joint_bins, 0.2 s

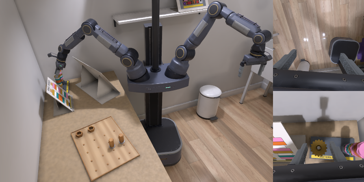R joints 114 32 6 74 36 36 118, -75 -798 981, 15 -47 -87, -95 -30 0, 56. L joints 31 13 -2 83 -17 73 -29, 387 497 1120, 0 0 -100, 0 -100 0, 110. Torso joints 587. Base. Camera 1331 -228 1730, -82 4 -57, 8 100 -5

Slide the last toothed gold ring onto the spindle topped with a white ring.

128 128 128 128 128 128 128 130 128 128 128 128 128 128 128 255 128 128 128 128
